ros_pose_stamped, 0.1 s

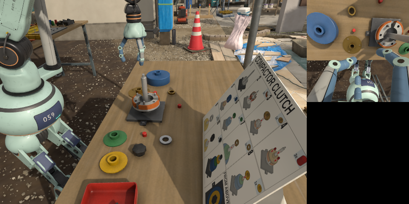R 400 237 181, 0 -7 -100, -21 -98 7, 69, tips 0 -12 147, 50 30 146, -50 29 147. Base. Camera 837 -500 480, -38 76 -52, 91 42 -6
pose: {position: {x: 0.3998, y: 0.2367, z: 0.1810}, orientation: {x: 0.994, y: -0.103, z: 0.003, w: 0.033}}
gripper: {position: 0.0693}
thumb: {thumb_x: 0.0000, thumb_y: -0.0119, thumb_z: 0.1469}
index: {index_x: 0.0497, index_y: 0.0296, index_z: 0.1464}
middle: {middle_x: -0.0505, middle_y: 0.0290, middle_z: 0.1471}
base: {forward: 0.0000, left: 0.0000, turn_left: 0.000}

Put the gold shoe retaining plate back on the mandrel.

pose: {position: {x: 0.3850, y: 0.2474, z: 0.1340}, orientation: {x: 0.995, y: -0.099, z: 0.002, w: 0.014}}
gripper: {position: 0.0695}
thumb: {thumb_x: 0.0000, thumb_y: -0.0117, thumb_z: 0.1468}
index: {index_x: 0.0499, index_y: 0.0296, index_z: 0.1464}
middle: {middle_x: -0.0508, middle_y: 0.0283, middle_z: 0.1473}
